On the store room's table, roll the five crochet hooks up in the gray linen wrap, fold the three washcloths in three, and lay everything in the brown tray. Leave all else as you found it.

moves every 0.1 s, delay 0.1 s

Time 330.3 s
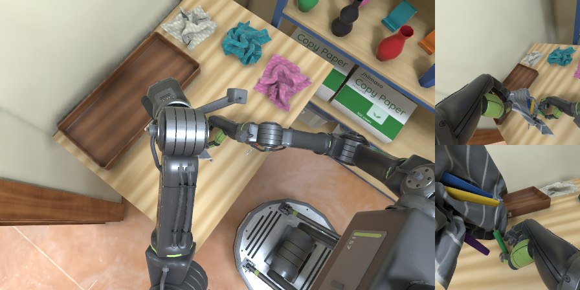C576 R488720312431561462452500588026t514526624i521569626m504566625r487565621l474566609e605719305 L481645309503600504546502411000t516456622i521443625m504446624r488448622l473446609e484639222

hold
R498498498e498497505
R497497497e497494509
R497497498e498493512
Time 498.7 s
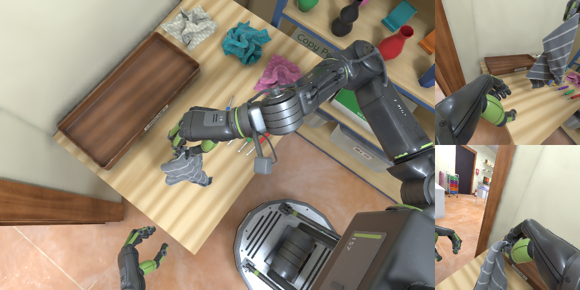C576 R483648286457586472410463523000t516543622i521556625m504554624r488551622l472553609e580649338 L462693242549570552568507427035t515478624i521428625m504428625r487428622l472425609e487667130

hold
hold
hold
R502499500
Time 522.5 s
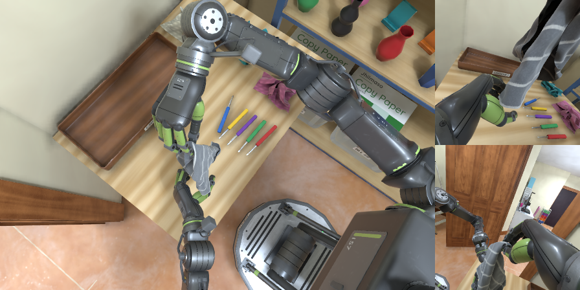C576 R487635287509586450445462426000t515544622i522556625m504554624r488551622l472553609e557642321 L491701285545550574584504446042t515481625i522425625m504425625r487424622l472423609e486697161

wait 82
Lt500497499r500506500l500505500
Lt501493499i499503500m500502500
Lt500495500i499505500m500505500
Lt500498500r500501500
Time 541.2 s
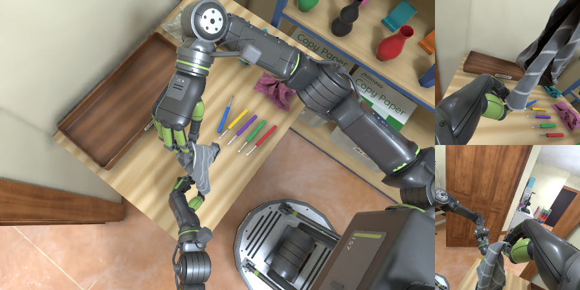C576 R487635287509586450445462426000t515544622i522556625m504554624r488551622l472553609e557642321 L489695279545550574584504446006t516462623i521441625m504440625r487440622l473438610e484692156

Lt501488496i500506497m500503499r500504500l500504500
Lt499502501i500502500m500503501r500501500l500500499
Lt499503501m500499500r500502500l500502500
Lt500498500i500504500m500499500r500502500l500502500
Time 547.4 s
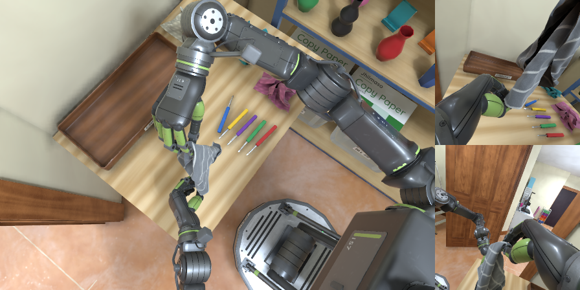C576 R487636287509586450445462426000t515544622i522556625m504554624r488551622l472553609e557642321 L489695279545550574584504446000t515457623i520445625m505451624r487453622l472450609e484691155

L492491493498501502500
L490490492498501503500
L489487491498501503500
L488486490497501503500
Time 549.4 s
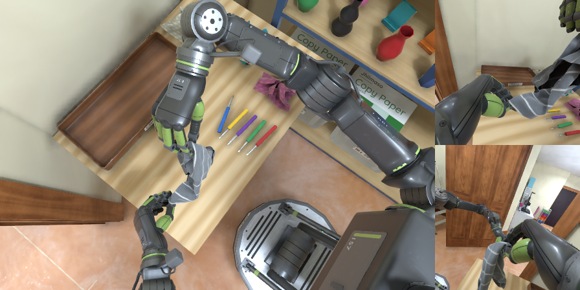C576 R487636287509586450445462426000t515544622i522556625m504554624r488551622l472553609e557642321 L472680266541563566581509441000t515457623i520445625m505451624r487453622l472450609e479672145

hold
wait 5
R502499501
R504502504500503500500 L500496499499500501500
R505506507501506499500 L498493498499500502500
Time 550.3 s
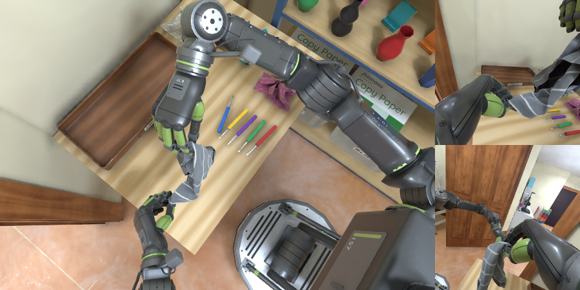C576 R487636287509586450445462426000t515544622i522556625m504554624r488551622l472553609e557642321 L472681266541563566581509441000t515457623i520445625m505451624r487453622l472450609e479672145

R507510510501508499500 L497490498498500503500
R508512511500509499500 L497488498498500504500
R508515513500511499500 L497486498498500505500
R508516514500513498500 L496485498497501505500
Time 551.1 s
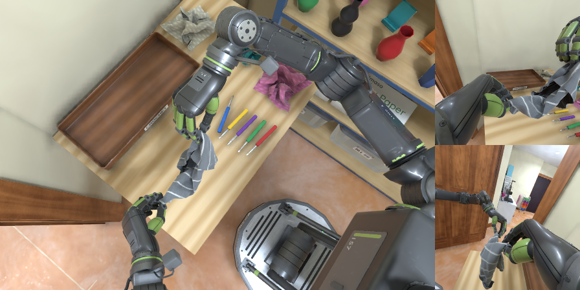C576 R491648296498586449423466447000t515544622i522556625m504554624r488551622l472553609e573655334 L468671264533572561578515440000t515457623i520445625m505451624r487453622l472450609e477667147

R502524506498516496500e523512510 L497479502497502508500
R501524504498517496500e522511508 L498479503498503508500e494489510
R500524502497517495500 L500480505498504508500
R499523501496516494500 L501480506498504508500
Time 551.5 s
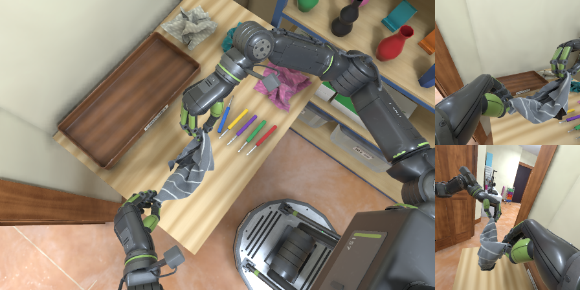C576 R492660299489585449409471471000t515544622i522556625m504554624r488551622l472553609e586661339 L466662265526578556573522436000t515457623i520445625m505451624r487453622l472450609e474662152

R499523500495515494500 L501480507499505508500
R498523499495515494500 L501481508499506509500
R498521499495514494500 L502482508499506508500
R498520498494513494500 L503484508499506507500
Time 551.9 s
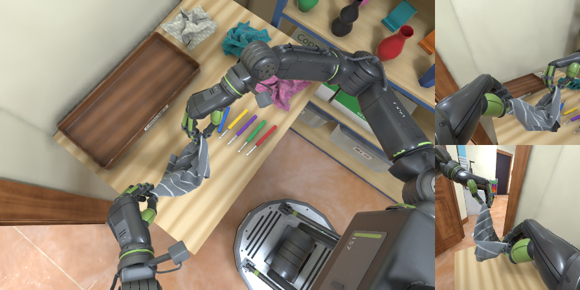C576 R490670299485582445402479494000t515544622i522556625m504554624r488551622l472553609e591665340 L465654268520583553565529430000t515457623i520445625m505451624r487453622l472450609e472659158

R498519497494513494500 L504484509500506507500
R497517497495511494500 L504486509500506507500
R497515497495510495500 L504488507500505506500
R497513496495509496500 L504490507500504505500
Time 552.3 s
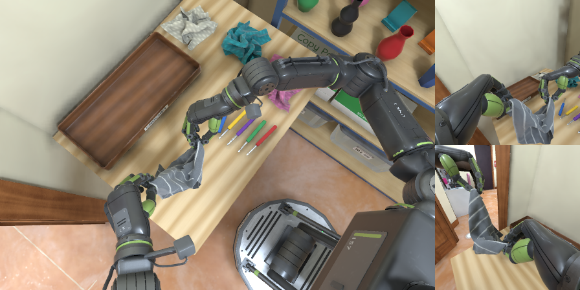C576 R489677298483580442402487511000t515544622i522556625m504554624r488551622l472553609e592666340 L466649271517585551557534425000t515457623i520445625m505451624r487453622l472450609e471657162

R498511495496507496500e499500500 L504491506500504505500
R498509496496506497500 L503492505500503504500
R499505498t501504499i499495498r500501500l500501500 L502495502
Rt501496501i499501499m500504501r500507500l499506500
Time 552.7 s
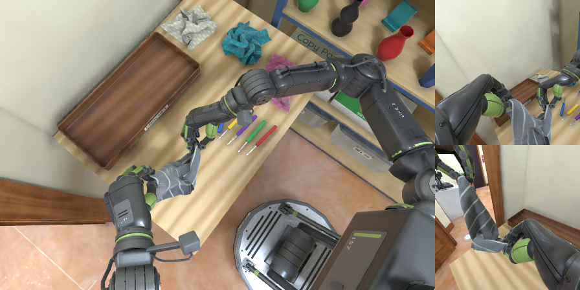C576 R487683297480577439403494523000t515544622i522556625m504554624r488551622l472553609e592667340 L467646274514586550550537422000t515457623i520445625m505451624r487453622l472450609e470655166

Rt500490502i500504500m500506501r500509500l501507500
Rt500489502i500505500m500506501r500508500l500507500 L501499500500501500500
Ri500504501m500503501l500505500
Rt500494501i500505501m500504501r500505500l500506500
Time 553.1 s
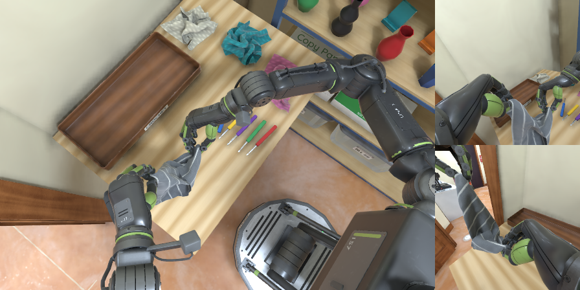C576 R487683296480576439403494524008t515536624i521559625m504559625r488559621l473560609e592668340 L467645274514586550549538421000t515457623i520445625m505451624r487453622l472450609e470655166

Ri500503500m500503500
Rl500503500
hold
R502499500t500499500i500502500m500502500r500501500l500502500
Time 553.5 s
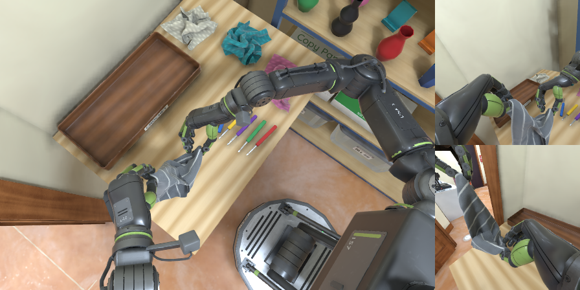C576 R487683297480576439403494524017t515530625i521563625m504563625r487564621l473566609e592668340 L467645274514586549549538421000t515457623i520445625m505451624r487453622l472450609e470655167

R504500504499502500500r500501500
R507502509498504500500t500497499i500503500m500503500r500503500l500503500
R509503514498506500500t500497500
R511504516497506501500t500495500i500504500m500504500r500504500l500504500
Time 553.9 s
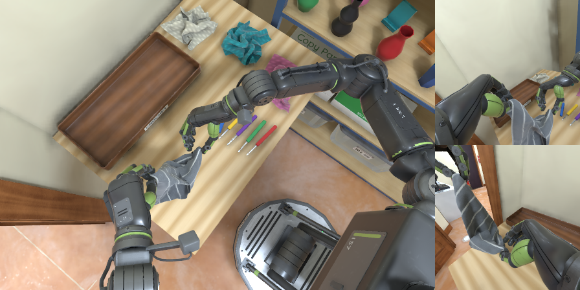C576 R489684299478575438404495528022t515529624i521565625m504566625r487566622l473568609e596668341 L467645274514586549549538421000t515457623i520445625m505451624r487453622l472450609e470655167

R512505518497507501500r500503500
R513505519497508501500t500496500i500504500m500504500r500504500l500504500
R512505519497507501500i500503500r500503500
R511505517497507501500t500497500i500503500m500503500r500503500l500503500
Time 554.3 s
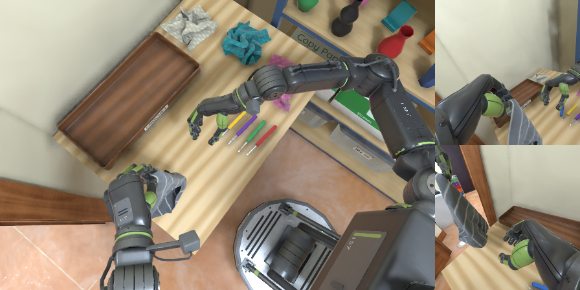C576 R493686307470572438408495539030t515524624i521570625m504570625r487570622l473572609e605670342 L467645274514586549549538421000t515457623i520445625m505451624r487453622l472450609e470655167

R510504514497506501500r500502500 L501499499
R508503511498505501500
R505501506
hold
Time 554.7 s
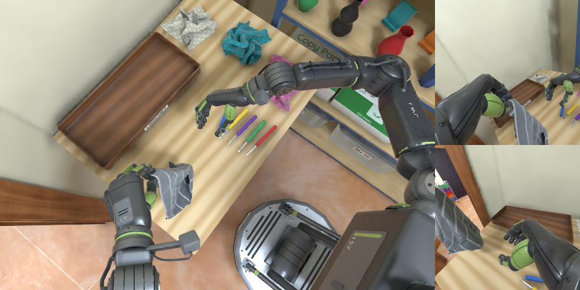C576 R496688313464570438411495546035t514522624i521572625m504572625r487573622l473574609e611671343 L468645274514586549549538421000t515457623i520445625m505451624r487453622l472450609e470655166

hold
hold
hold
hold
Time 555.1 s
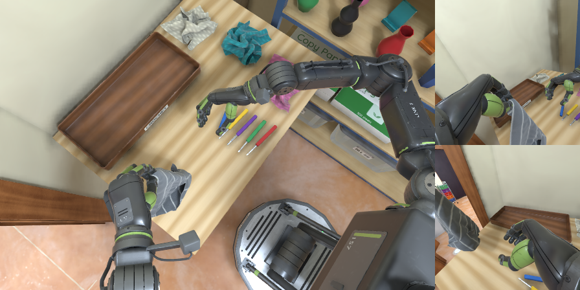C576 R497688313464570438411495546035t514522624i521572625m504572625r487573622l473574609e611671343 L467645274514586549549538421000t515457623i520445625m505451624r487453622l472450609e470655166

R499499498
hold
hold
hold
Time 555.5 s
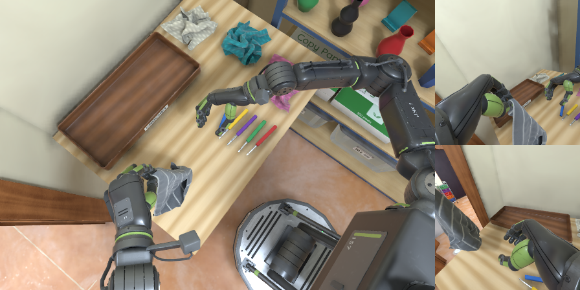C576 R496688313464570438411495546035t514522624i521572625m504572625r487573622l473574609e610671342 L468645274514586549549538421000t515457623i520445625m505451624r487453622l472450609e470655166

hold
hold
hold
hold
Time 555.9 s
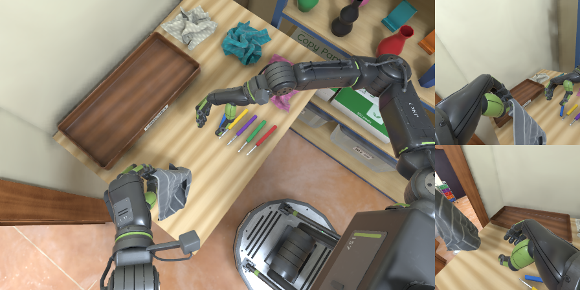C576 R496688313464570438411495546035t514522624i521572625m504572625r487573622l473574609e610671342 L468645274514586549549538421000t515457623i520445625m505451624r487453622l472450609e470655166

hold
hold
hold
hold
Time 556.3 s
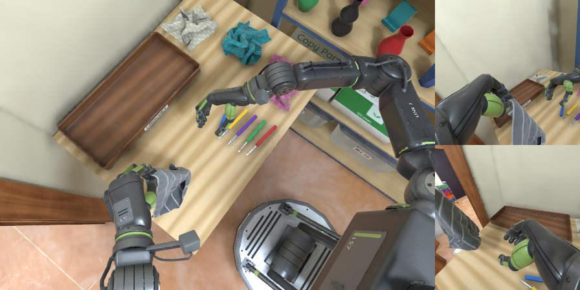C576 R496688313464570438411495546035t514522624i521572625m504572625r487573622l473574609e610671342 L467645274514586549549538421000t515457623i520445625m505451624r487453622l472450609e470655166

hold
hold
hold
hold
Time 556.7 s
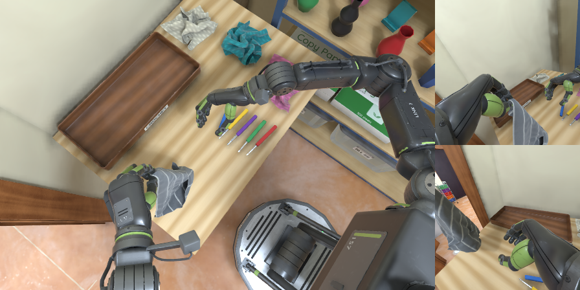C576 R496688313464570438411495546035t514522624i521572625m504572625r487573622l473574609e610671342 L467645274514586549549538421000t515457623i520445625m505451624r487453622l472450609e470655166

hold
hold
hold
hold
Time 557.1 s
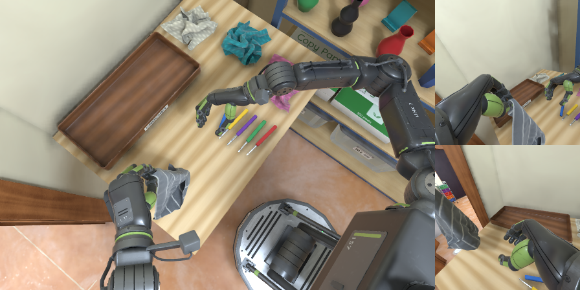C576 R496688313464570438411495546035t514522624i521572625m504572625r487573622l473574609e610671342 L467645274514586549549538421000t515457623i520445625m505451624r487453622l472450609e470655166

hold
hold
hold
hold
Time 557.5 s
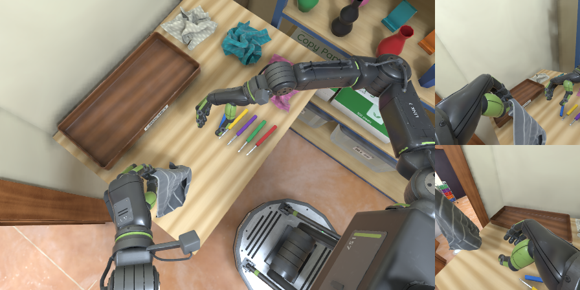C576 R496688313464570438411495546035t514522624i521572625m504572625r487573622l473574609e610671342 L467645274514586549549538421000t515457623i520445625m505451624r487453622l472450609e470655166

hold
hold
hold
hold
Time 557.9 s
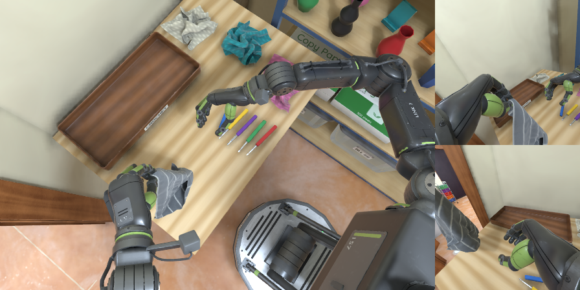C576 R496688313464570438411495546035t514522624i521572625m504572625r487573622l473574609e610671342 L467645274514586549549538421000t515457623i520445625m505451624r487453622l472450609e470655166

hold
hold
hold
hold
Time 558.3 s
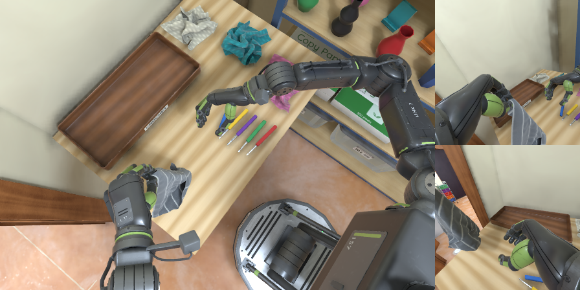C576 R496688313464570438411495546035t514522624i521572625m504572625r487573622l473574609e610671342 L467645274514586549549538421000t515457623i520445625m505451624r487453622l472450609e470655166

hold
hold
hold
hold
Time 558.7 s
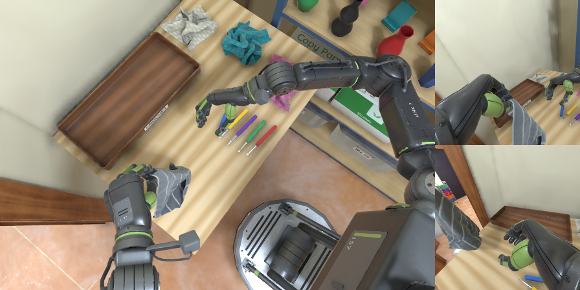C576 R496688313464570438411495546035t514522624i521572625m504572625r487573622l473574609e610671342 L467645274514586549549538421000t515457623i520445625m505451624r487453622l472450609e470655166

hold
hold
hold
hold
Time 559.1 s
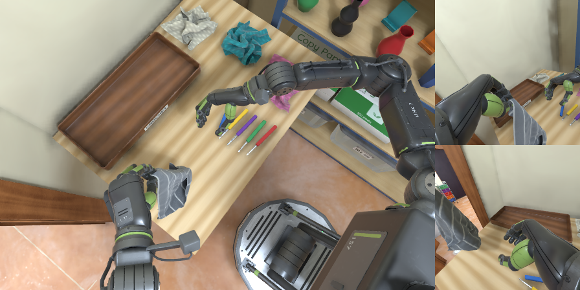C576 R496688313464570438411495546035t514522624i521572625m504572625r487573622l473574609e610671342 L467645274514586549549538421000t515457623i520445625m505451624r487453622l472450609e470655166

hold
hold
hold
hold
